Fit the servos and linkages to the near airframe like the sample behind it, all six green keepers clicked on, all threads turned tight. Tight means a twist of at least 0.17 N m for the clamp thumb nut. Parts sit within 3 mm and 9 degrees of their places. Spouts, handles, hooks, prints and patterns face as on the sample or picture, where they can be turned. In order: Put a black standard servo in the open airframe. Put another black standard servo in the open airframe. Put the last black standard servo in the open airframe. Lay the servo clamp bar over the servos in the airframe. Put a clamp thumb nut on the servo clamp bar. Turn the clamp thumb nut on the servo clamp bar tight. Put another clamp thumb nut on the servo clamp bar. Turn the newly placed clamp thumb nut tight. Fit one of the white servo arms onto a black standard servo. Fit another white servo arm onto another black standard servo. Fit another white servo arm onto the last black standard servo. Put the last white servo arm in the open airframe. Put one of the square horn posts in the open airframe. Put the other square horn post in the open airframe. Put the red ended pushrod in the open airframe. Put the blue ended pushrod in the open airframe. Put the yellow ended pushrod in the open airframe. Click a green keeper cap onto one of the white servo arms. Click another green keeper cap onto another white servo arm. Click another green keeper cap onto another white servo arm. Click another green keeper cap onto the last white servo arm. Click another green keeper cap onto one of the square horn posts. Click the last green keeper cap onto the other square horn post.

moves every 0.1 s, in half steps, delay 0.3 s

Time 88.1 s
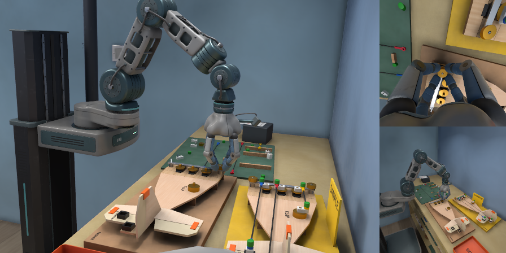C514 R526594519501600500426500433022t500479658i520500657m500520658r479500658e475484544

R500496500i501500500
R498478504500498500500m500500499
R498458514500490500500
R495460546500472500500
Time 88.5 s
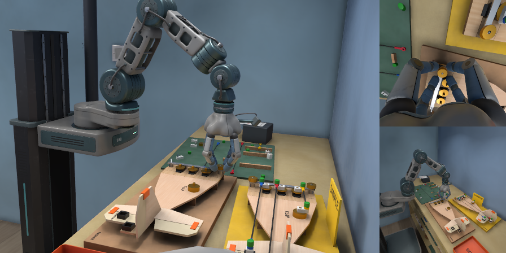C514 R526594519501600500425500433032t500474658i525500657m500525658r475500658e475484544

R493474576498454501500
R490492599500444503500
R489504607501438502500
R489512610501436502500
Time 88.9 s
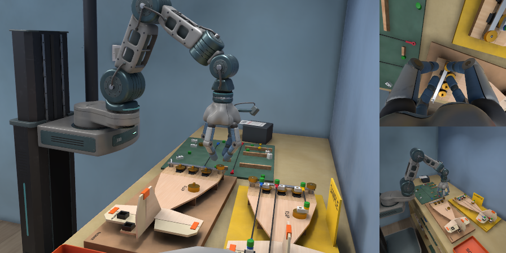C514 R526586526501600500436500423031t500474658i525500657m500525657r475500658e471482548

R488514613500436500500
R488514613500436500500
R489514610501436502500
R489514610503436500500e503500530
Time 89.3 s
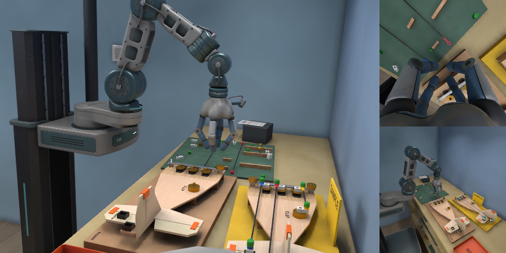C514 R524587549500600499477499403031t500474658i525500657m500525657r475500658e467479557

R488514613503436500500e506500531
R487512611500438500500
R489514610500436500500
R489514610501436502500
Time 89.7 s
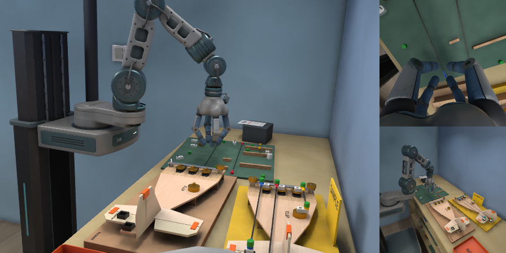C514 R521591573500600500526500403031t500474658i525500657m500525657r475500658e467478566

R489512610501436502500
R490512611502436499500
R489514610502438499500
R488520600500442500500
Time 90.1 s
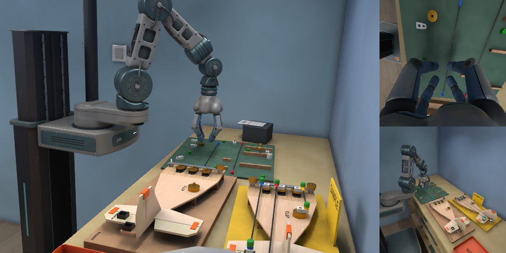C514 R519593597500600499568500426031t500474658i525500657m500525657r475500658e470479575

R491526587500448500500
R495532559503464500500
R496534528503480500500
R498522507
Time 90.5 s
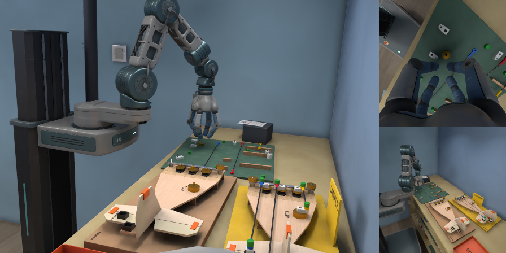C514 R517597620500600499593500464031t500474658i525500657m500525657r475500658e475481588

R498508501
hold
hold
hold
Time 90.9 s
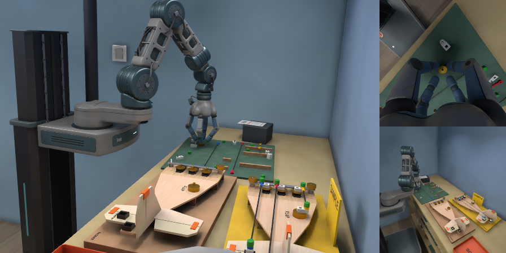C514 R516603626500600500597500477031t500474658i525500657m500525657r475500658e479484595

hold
R500508497
R502518496
R502522496
R502518499
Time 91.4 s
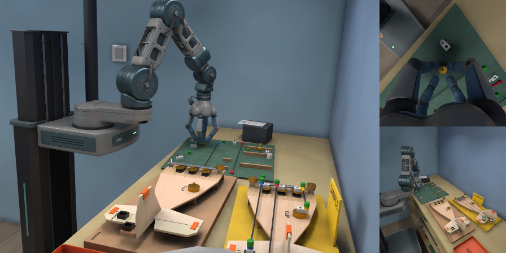C514 R516603626500600500597500477031t500474658i525500657m500525657r475500658e479484595

R500510500
hold
hold
Rt500505500i495500500m500496500r506500500
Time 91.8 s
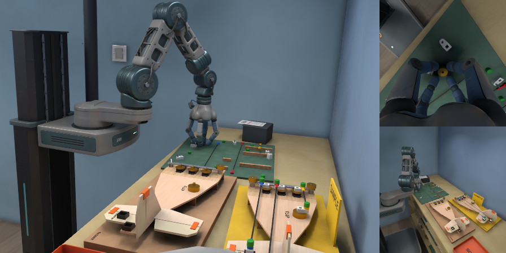C514 R516607625500600500597500477031t500474658i525500657m500525657r475500658e482485597

hold
Rt500505500i495500500m500496500
Rt500506500i495500500m500496500r506500500
Rt500506500i495500500m500496500r506500500
Rt500501500i499500500m500496501r503500500
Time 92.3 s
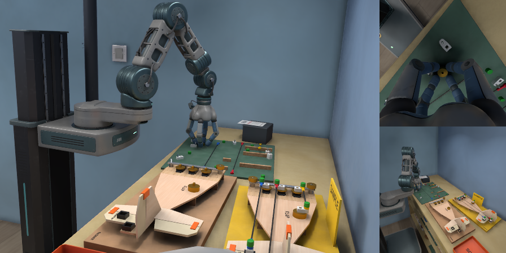C514 R516608625500600500597500477026t500478658i522500657m500523657r478500658e482485597

Rt500503498i497500498m500498499r503500498
Rt500504498i495500498m500497498r505500497
Ri495500498m500498498
Rt500503499
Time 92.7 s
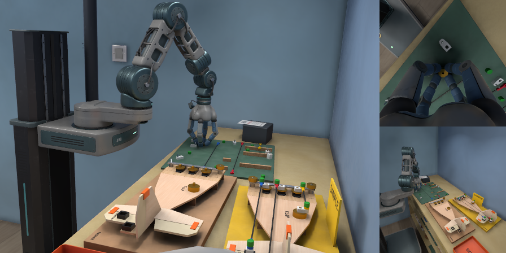C514 R516607625500600500597500477019t500481659i520500658m500520658r482500659e482485597

Ri496500498r504500498
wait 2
R499478498500498500500
R497454492500494500500
R490446467500476500500
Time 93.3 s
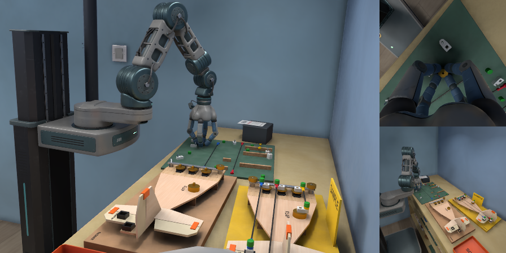C514 R516607625500600500597500477019t500482658i520500658m500520657r482500658e482485597

R485450441500454500500
R478460419498440501500
R472470405498432501500
R472476398500430500500
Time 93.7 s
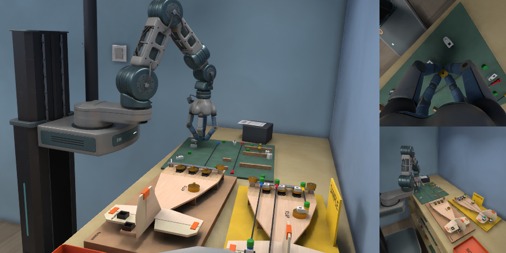C514 R515600623500600500599500485019t500482658i520500658m500520657r482500658e476482591

R474478397500430500500
R472480398498430501500
R472482398498430501500e447496427
R471480396498428501500e444498427
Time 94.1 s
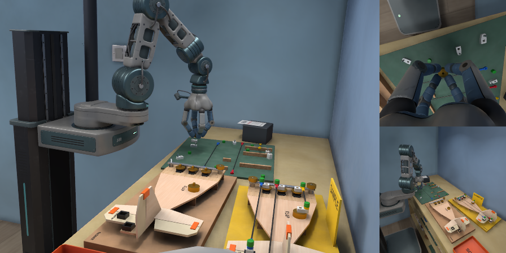C514 R510593603501600500595499533019t500482658i520500658m500520657r482500658e465478575

R470480395500428500500e441498437
R472480398500430500500e440498448
R472480398498430501500
R472480395498430501500
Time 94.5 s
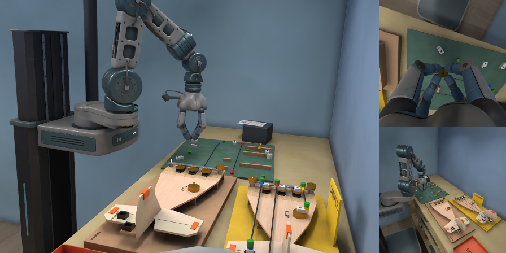C514 R503588581500600500565500576019t500482658i520500658m500520657r482500658e452477559

R474480397500430500500
R472480398500430500500
R473482400497430500500
R475492408497436500500
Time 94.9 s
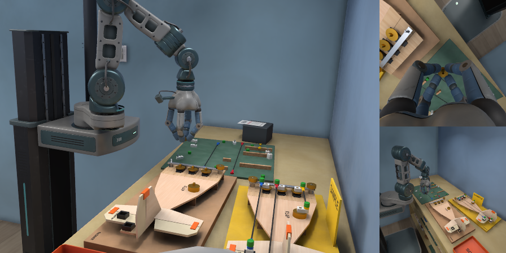C514 R497584558500600501518499598019t500482658i520500658m500520657r482500658e439476549

R479506423498446501500
R487524454500466500500
R495534481499484498500
R500524497
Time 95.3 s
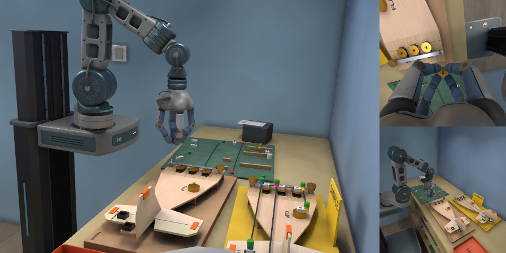C514 R491581537500600500469500595019t500482658i520500658m500520657r482500658e431476545

hold
hold
hold
R500506500
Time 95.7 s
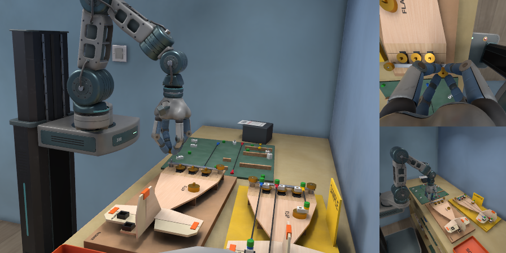C514 R489586530500600500453500588019t500482658i520500658m500520657r482500658e433477543

R500510500
R500512500
R500514500
R498514501
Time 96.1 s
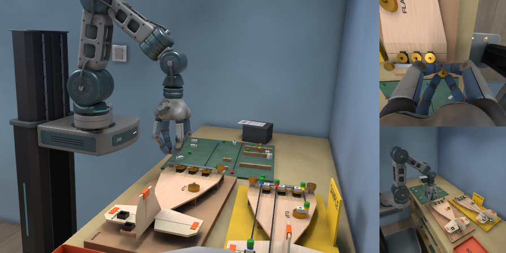C514 R489587530501600500453500588019t500482658i520500658m500520657r482500658e433477543

R498516501
R500518500
R500518500
R500512500
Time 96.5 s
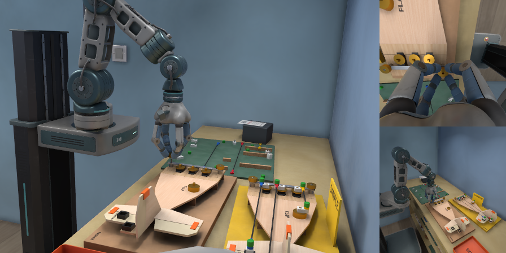C514 R489590530500600500453500588019t500482658i520500658m500520657r482500658e435477542

hold
hold
R500502500500544500500t500504498i495500498m500495498r506500498
R500502500500590500500t500507497i490500496m500490496r511500496
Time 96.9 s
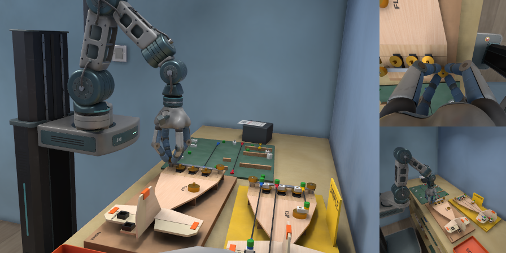C514 R489593531501600500453500588019t500482658i519500657m500520657r482500658e438478542

R500502500501606502500t500509496i488500495m500488494r513500494
R500500500501608502500i487500494m500488494r513500494e500502497
R500500500500608500500
R500500500500608500500
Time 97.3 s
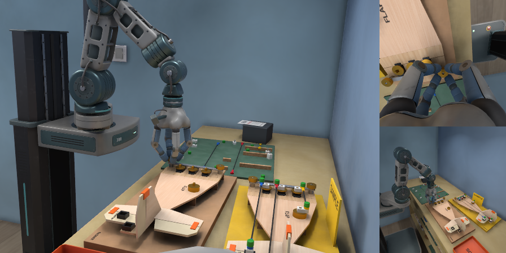C514 R489593531501600500483500599018t500482658i519500657m500519657r482500658e438477542

R500502500500608500500e500502497
R500500500500608500500
R500500500500606500500
R501502502500606500500e500502497
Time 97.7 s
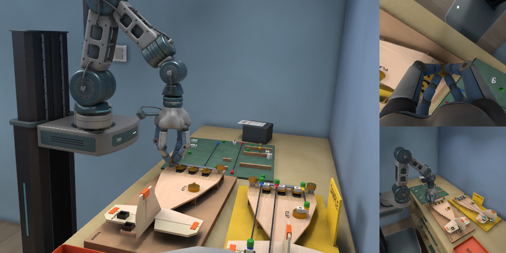C514 R489593530500600500559500580017t500483658i519500657m500519657r482500658e439478542

R500500500500608500500
R500500500502608499500
R503502500502606499500
R502500499500606500500e499502498
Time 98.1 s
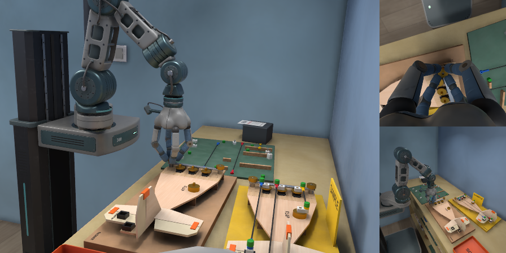C514 R489593531500600499599500513017t500482658i519500657m500519657r482500658e438478542

R502500499500606500500
R502500499500608500500
R502500499500608500500e498500497
R502500499499606498500
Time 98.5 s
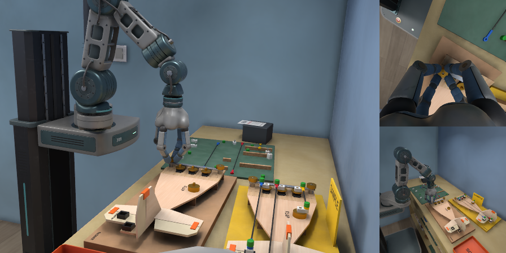C514 R489593531500600500579500438017t500483658i519500657m500519657r482500658e439478542

R502500499499606498500
R502502499500608500500e500500497
R500500497500608500500
R500500497499608498500
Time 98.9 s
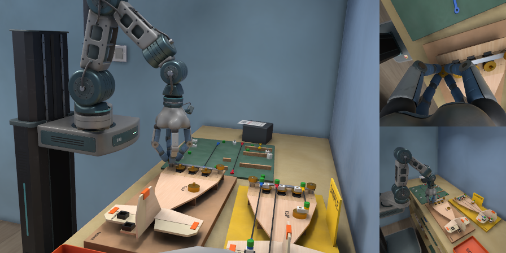C514 R489593531500600500511500401017t500482658i519500657m500519657r482500658e439478542

R502502499500608500500
R500500497500606500500
R500500497500606500500
R499500498498600501500e501500502
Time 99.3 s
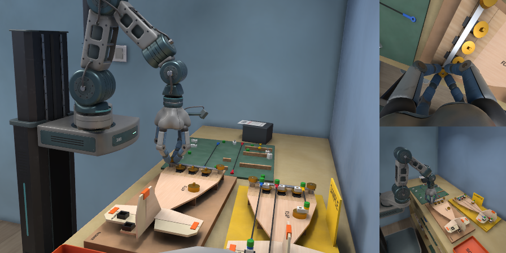C514 R489593531500600500436500423017t500482658i518500657m500519657r482500658e439478542

R499500498498564501500
hold
R499500498500504500500
hold
